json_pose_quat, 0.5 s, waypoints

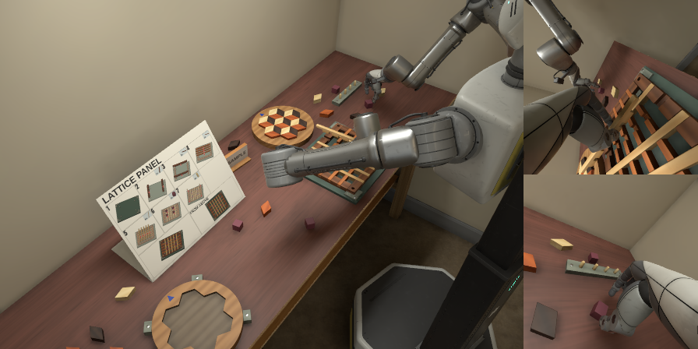R 656 -255 857, 5 -2 -100, 94 -34 5, 25, tips 14 22 134, 17 79 135, 7 47 80, -11 43 71. L 478 14 886, 44 8 -90, -30 95 -6, 0, tips 17 -42 133, 17 -63 135, 7 -48 68, -11 -47 60. Base. Camera -310 999 1966, 57 -41 -71, -60 -80 -2
{"right": {"position": [0.656, -0.255, 0.857], "rotation": [0.021, 0.818, 0.575, 0.016], "gripper": 0.025, "thumb": [0.014, 0.022, 0.134], "index": [0.017, 0.079, 0.135], "middle": [0.007, 0.047, 0.080], "ring": [-0.011, 0.043, 0.071]}, "left": {"position": [0.478, 0.014, 0.886], "rotation": [0.228, -0.154, 0.961, 0.003], "gripper": 0.000, "thumb": [0.017, -0.042, 0.133], "index": [0.017, -0.063, 0.135], "middle": [0.007, -0.048, 0.068], "ring": [-0.011, -0.047, 0.060]}, "base": [0.000, 0.000, 0.000]}

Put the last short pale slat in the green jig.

{"right": {"middle": [0.007, 0.047, 0.079]}, "left": {"position": [0.455, 0.003, 0.852], "rotation": [0.228, -0.111, 0.967, -0.008], "thumb": [0.021, -0.081, 0.111], "index": [0.027, -0.019, 0.106]}, "base": [0.000, -0.001, 0.000]}
